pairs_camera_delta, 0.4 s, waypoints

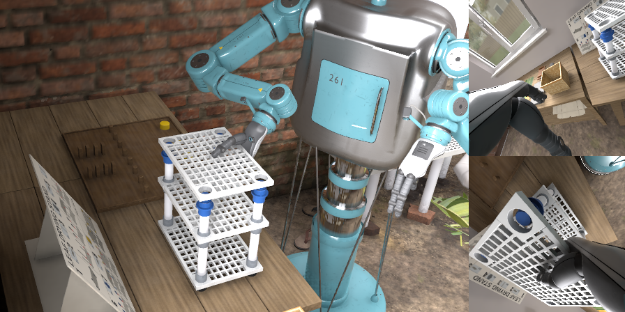R -43 4 1409, -81 26 -53, 4 92 40, 2, tips 15 37 125, 21 52 126, 4 56 126. L 376 91 1280, -7 85 53, 58 -40 71, 96, tips 15 12 123, 21 -106 124, 4 -106 125. Base. Camera 1037, 7 -85 -53

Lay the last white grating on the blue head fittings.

R: position x=-1 y=+8 z=+5 rotation rx=-0.2 ry=+0.0 rz=+0.0 grip=-2 thumb thumb_x=+2 thumb_y=+10 thumb_z=-3 index index_x=-1 index_y=-8 index_z=-3 middle middle_x=+0 middle_y=-4 middle_z=-2 | L: position x=+0 y=+0 z=+0 | base forward=+0 left=+0 turn_left=+0.0
